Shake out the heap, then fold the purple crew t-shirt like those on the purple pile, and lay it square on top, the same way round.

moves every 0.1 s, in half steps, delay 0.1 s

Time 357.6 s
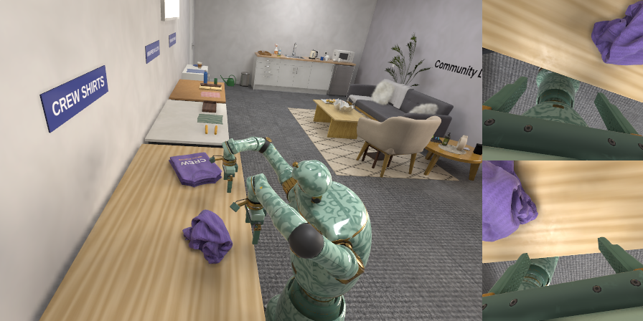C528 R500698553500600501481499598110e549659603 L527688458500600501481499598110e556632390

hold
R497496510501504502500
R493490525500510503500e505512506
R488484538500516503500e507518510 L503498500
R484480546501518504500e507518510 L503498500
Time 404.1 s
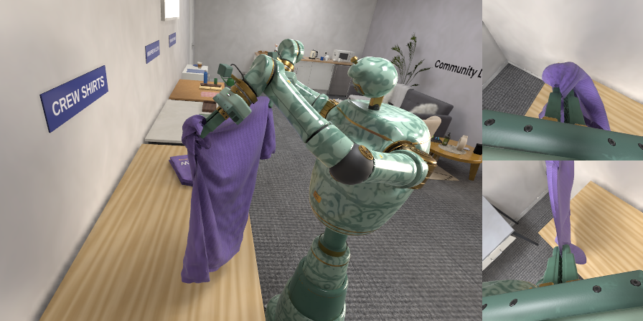C528 R527568482468578447415500552002e544557575 L478568408431567474465500594007e566568384

hold
hold
hold
hold
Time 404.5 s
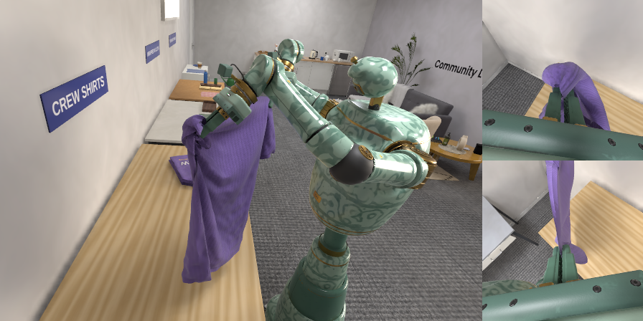C528 R527568482468578447415500552002e544557575 L478568408431567474465500594007e566568384

hold
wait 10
R500498497 L502498503
R493494497 L500492510
R474462511 L478462521
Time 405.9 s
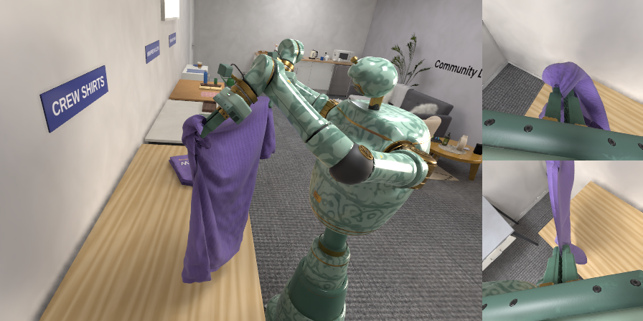C528 R527568482468578447415500552002e544557575 L479568408431567474465500594007e566568384

R451428528 L452428529
R439414539 L439410539
R458442530 L459436532500500503500
L488474514
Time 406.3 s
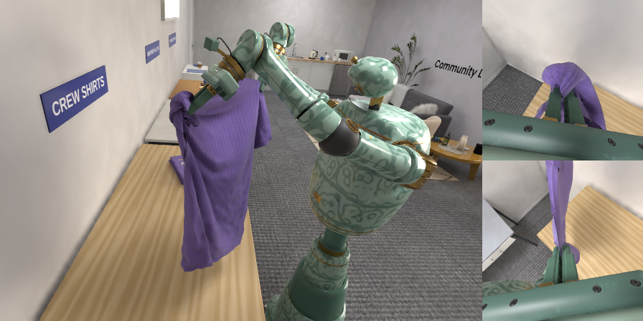C528 R517554488468579447414500552002e545553574 L469554414431568474465500594007e562559400

R523522484 L521522485
R553558464 L548562463
R567580459 L563584454500500500500
R568586464 L568588458
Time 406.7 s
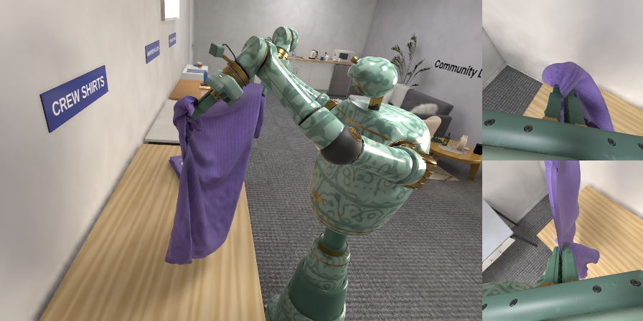C528 R523561484467578447415499552002e545554575 L474561411430567474465499594007e563562395

R565584468 L566586465
R546556479500498497500 L545560477
R520518493
R482474513 L484478512
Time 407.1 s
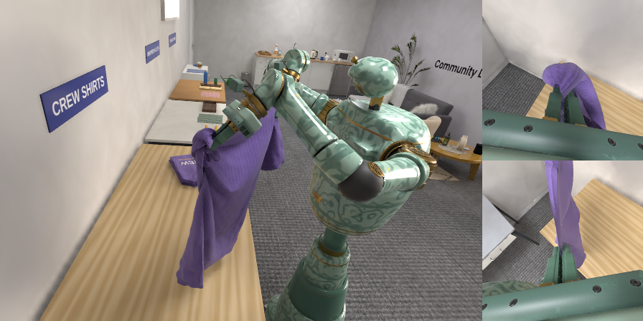C528 R533575477468579447414500552002e543557573 L485575405430566474465499594007e570574377

R452438529 L452438529
R436418541 L439414542
R434412542 L434410542
R438414537 L438412537
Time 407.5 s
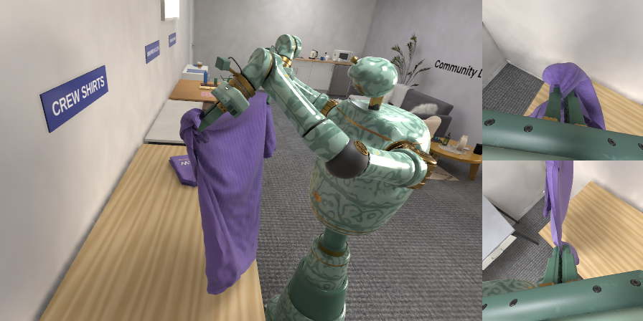C528 R523563484469579447414501551002e544555575 L475562411431568474465500594007e565566388

R459440522 L460438524
R486476508 L489474508
R522524486 L519522486
R549562469 L545562467
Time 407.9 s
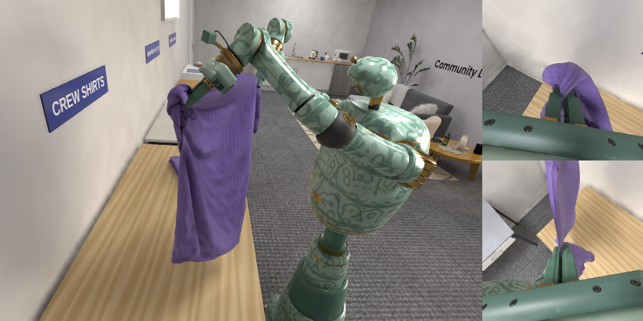C528 R517554488469579447414500552002e546552574 L469553415431568474465500594007e561556405

R565580460 L563584457e527566384
R568582461 L568588458
R569582465e485522489 L569586463
R548556481 L547560476
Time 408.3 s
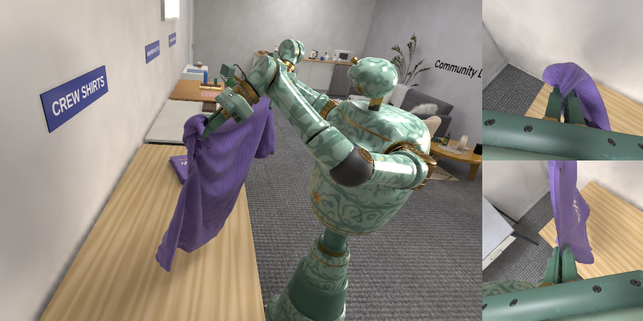C528 R529570479468579447414500552002e544556574 L481570407430566474465499594007e566569384

R518520494
R482478513 L484482512
R455450527 L457450526
R462454525 L462452525
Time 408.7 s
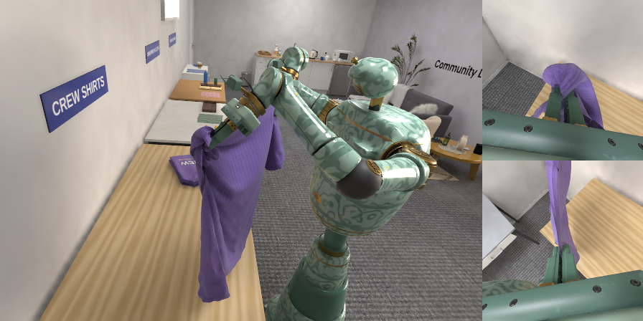C528 R531572479468579447414500551002e543558574 L483572406430567474465499594007e569573378

R483478514 L485478513
hold
hold
hold
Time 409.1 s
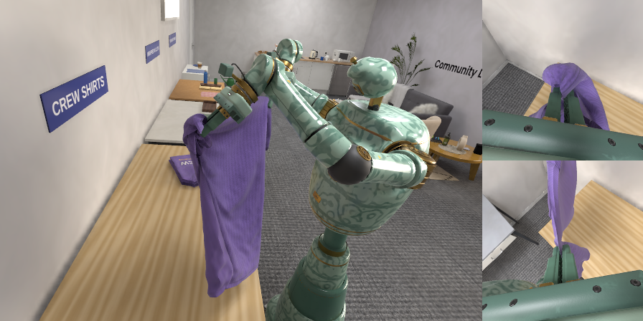C528 R527568482468579447414500551002e544557575 L479568409431567474465500593007e566569385

hold
hold
hold
L502498499
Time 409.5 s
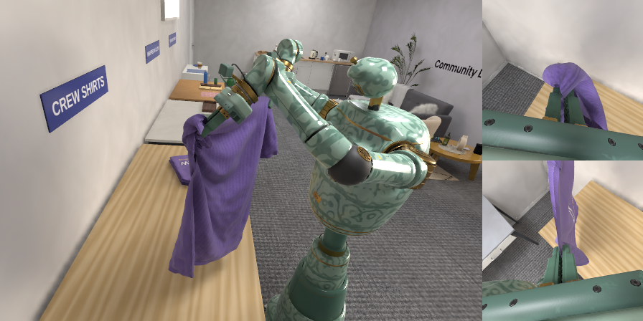C528 R527568482468579447414500552002e544557575 L479568409431567474465500594007e566569384

hold
hold
hold
hold
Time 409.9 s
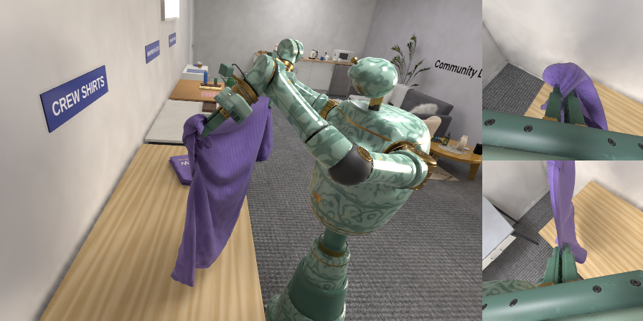C528 R527568481468579447414500552002e544557575 L479568409431567474465500594007e566569385

hold
hold
hold
hold
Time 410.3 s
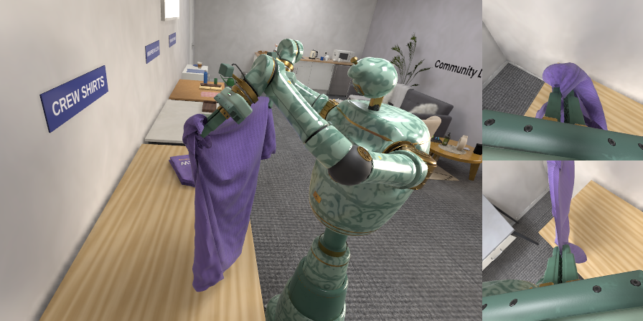C528 R527568481468579447414500552002e544557575 L479568409431567474465500594007e566569385

hold
hold
hold
hold
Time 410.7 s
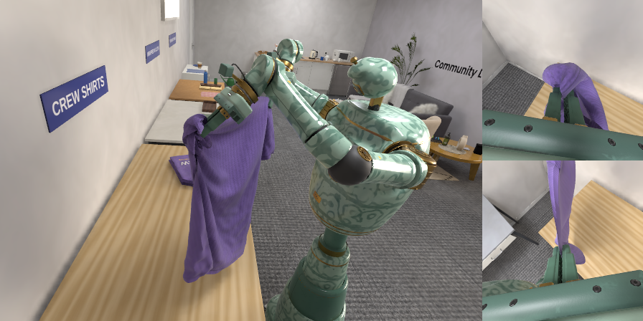C528 R527568482468579447414500552002e544557575 L479568409431567474465500594007e566569385

hold
hold
hold
hold
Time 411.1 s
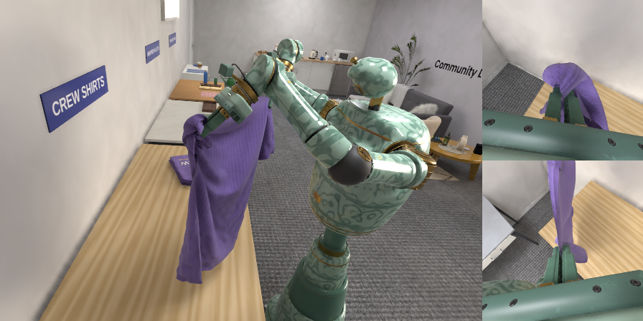C528 R527568482468579447414500552002e544557575 L479568409431567474465500594007e566569385

hold
hold
hold
hold
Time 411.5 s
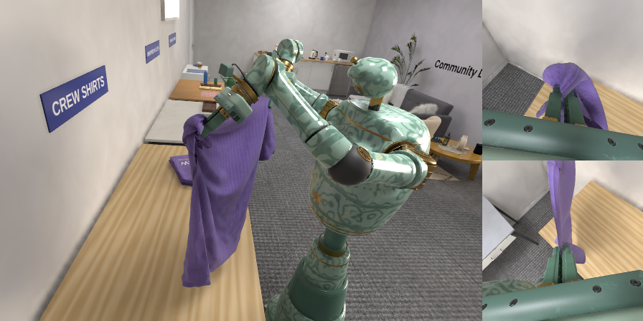C528 R527568482468579447414500552002e544557575 L479568409431567474465500594007e566569385

hold
hold
hold
hold
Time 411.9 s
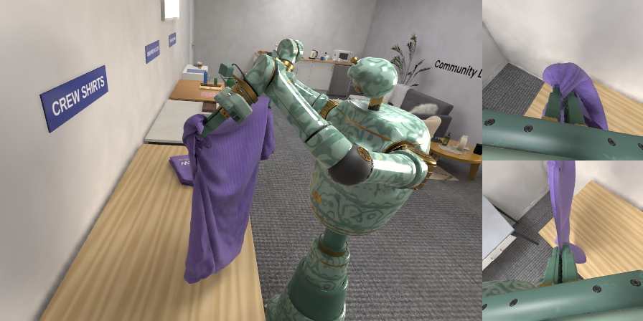C528 R527568482468579447414500552002e544557575 L479568409431567474465500594007e566569385

hold
hold
hold
hold
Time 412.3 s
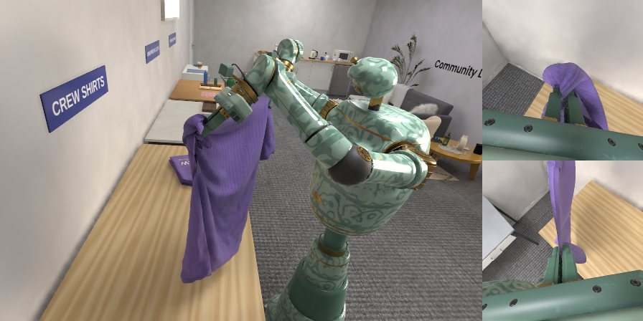C528 R527568482468579447414500552002e544557575 L479568409431567474465500594007e566569385

hold
hold
hold
hold
hold
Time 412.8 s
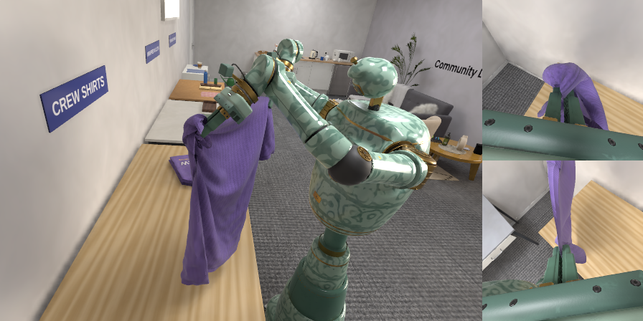C528 R527568482468579447414500552002e544557575 L479568409431567474465500594007e566569385

hold
hold
hold
hold
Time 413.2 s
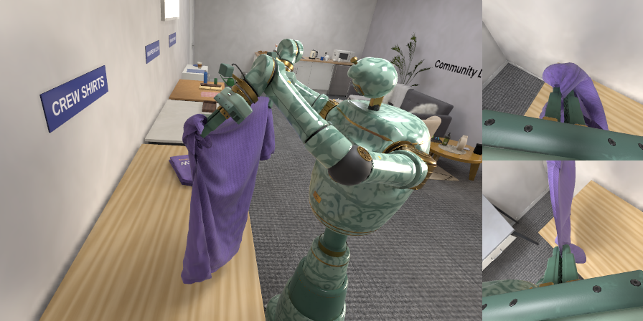C528 R527568482468579447414500552002e544557575 L479568409431567474465500594007e566569385

hold
hold
hold
hold
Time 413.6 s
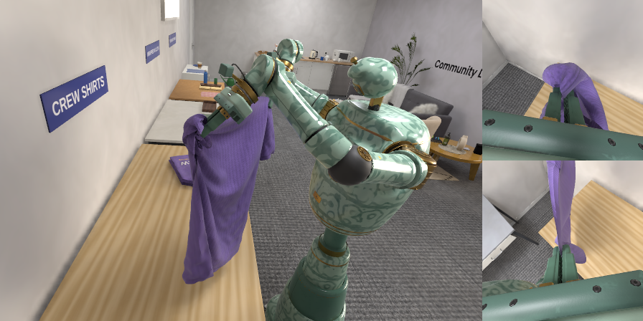C528 R527568482468579447414500552002e544557575 L479568409431567474465500594007e566569385

hold
hold
hold
hold
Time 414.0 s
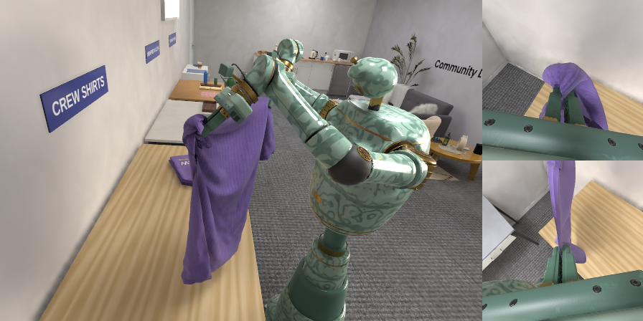C528 R527568482468579447414500552002e544557575 L479568409431567474465500594007e566569385

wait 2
B500501499
B501504493
R503498500 B503512481
B505521467
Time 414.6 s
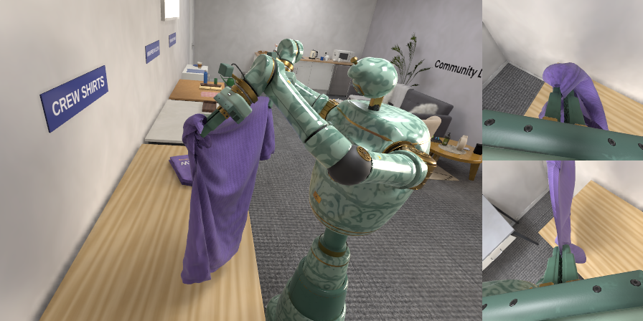C528 R527568482468579447415500552002e544557575 L478568409430567474465500594007e565569384

B507529454
B509536443
B510542434
B512546427
